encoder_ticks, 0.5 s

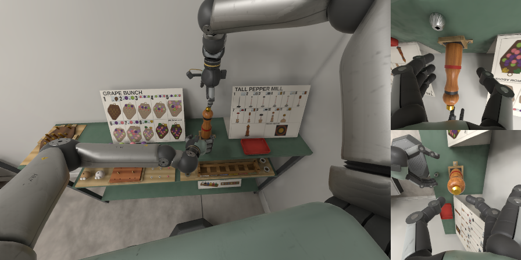R joints 129 18 -130 83 -70 40 155, 601 -172 277, 0 0 -100, 99 -13 0, 40, tips 0 -30 145, 23 103 129, 0 27 146, -23 103 129. L joints 70 19 -103 115 -14 -71 13, 519 -122 99, 75 -40 -52, 47 88 0, 84, tips 0 52 145, 23 -50 147, 0 -50 147, -23 -50 147. Torso joints 762. Base. Camera 131 -16 635, 64 -13 -76, -19 -98 0
3521,2258,570,2992,1251,2498,3817,40,0,-30,145,23,103,129,0,27,146,-23,103,129,2843,2259,878,3360,1893,1244,2193,84,0,52,145,23,-50,147,0,-50,147,-23,-50,147,762,0,0,2048

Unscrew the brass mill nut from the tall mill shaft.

3522,2258,570,2991,1251,2499,3816,40,0,-30,145,23,103,129,0,28,147,-23,103,129,2847,2199,860,3229,1926,1318,2180,72,0,48,145,23,-46,147,0,-46,147,-23,-46,147,762,0,0,2048
